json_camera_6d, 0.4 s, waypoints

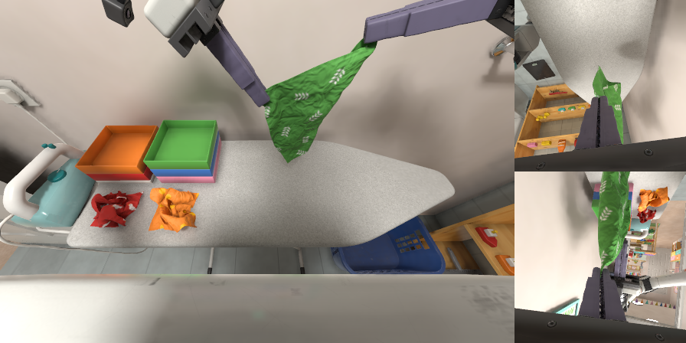R 162 -197 236, -92 -3 40, -27 79 -55, 3. L 6 -132 297, 59 47 66, 0 -82 58, 2. Base. Head 0 55. Camera 1343, 0 -57 -82
{"right": {"position": [0.162, -0.197, 0.236], "rotation": [0.295, 0.612, 0.734, -0.268, 0.790, -0.551], "gripper": 0.003}, "left": {"position": [0.006, -0.132, 0.297], "rotation": [-0.810, 0.338, 0.479, 0.002, -0.815, 0.579], "gripper": 0.002}, "base": [0.000, 0.000, 0.000], "head": [0.001, 0.959]}

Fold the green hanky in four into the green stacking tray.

{"right": {"position": [0.166, -0.185, 0.248], "rotation": [0.304, 0.586, 0.751, -0.171, 0.809, -0.563], "gripper": 0.006}, "left": {"position": [-0.008, -0.153, 0.276], "rotation": [-0.939, 0.196, 0.281, 0.002, -0.817, 0.577], "gripper": 0.000}, "base": [0.000, 0.000, 0.000], "head": [-0.001, 0.958]}
